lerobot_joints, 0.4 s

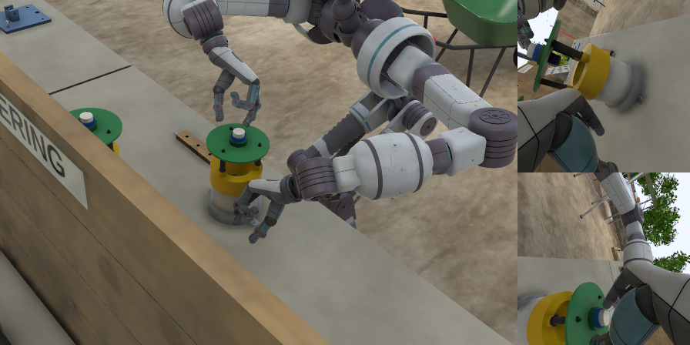R joints 133 15 -74 88 116 -60 -73, 702 264 269, 39 43 -82, -70 72 4, 30, tips 21 23 153, 22 93 155, 9 54 93. L joints -16 105 48 95 134 -49 -96, 765 462 89, 51 2 -86, -5 100 0, 31, tips 21 -22 153, 21 -94 154, 9 -54 93. Torso joints 272. Camera 1360 1361 1159, -43 -63 -64, -86 51 8
{"right_j1.pos": 133.0, "right_j2.pos": 14.6, "right_j3.pos": -74.4, "right_j4.pos": 88.0, "right_j5.pos": 116.4, "right_j6.pos": -60.1, "right_j7.pos": -73.0, "right_grip.pos": 25, "right_thumb_x.pos": 21.3, "right_thumb_y.pos": 22.9, "right_thumb_z.pos": 153.1, "right_index_x.pos": 21.7, "right_index_y.pos": 92.5, "right_index_z.pos": 154.5, "right_middle_x.pos": 8.9, "right_middle_y.pos": 54.0, "right_middle_z.pos": 92.5, "left_j1.pos": -15.9, "left_j2.pos": 105.3, "left_j3.pos": 47.9, "left_j4.pos": 95.4, "left_j5.pos": 133.8, "left_j6.pos": -49.2, "left_j7.pos": -96.1, "left_grip.pos": 26, "left_thumb_x.pos": 21.5, "left_thumb_y.pos": -22.3, "left_thumb_z.pos": 153.3, "left_index_x.pos": 21.5, "left_index_y.pos": -93.6, "left_index_z.pos": 154.5, "left_middle_x.pos": 8.8, "left_middle_y.pos": -54.1, "left_middle_z.pos": 93.0, "t1.pos": 272.2}

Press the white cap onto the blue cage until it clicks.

{"right_j1.pos": 132.1, "right_j2.pos": 13.9, "right_j3.pos": -74.3, "right_j4.pos": 86.6, "right_j5.pos": 116.1, "right_j6.pos": -60.5, "right_j7.pos": -74.1, "right_grip.pos": 25, "right_thumb_x.pos": 21.5, "right_thumb_y.pos": 23.2, "right_thumb_z.pos": 153.2, "right_index_x.pos": 21.7, "right_index_y.pos": 92.5, "right_index_z.pos": 154.4, "right_middle_x.pos": 8.9, "right_middle_y.pos": 54.0, "right_middle_z.pos": 92.1, "left_j1.pos": -15.9, "left_j2.pos": 105.4, "left_j3.pos": 47.9, "left_j4.pos": 95.4, "left_j5.pos": 133.8, "left_j6.pos": -49.2, "left_j7.pos": -96.0, "left_grip.pos": 26, "left_thumb_x.pos": 21.2, "left_thumb_y.pos": -22.1, "left_thumb_z.pos": 153.3, "left_index_x.pos": 21.2, "left_index_y.pos": -94.3, "left_index_z.pos": 154.3, "left_middle_x.pos": 8.8, "left_middle_y.pos": -54.2, "left_middle_z.pos": 92.8, "t1.pos": 272.3}
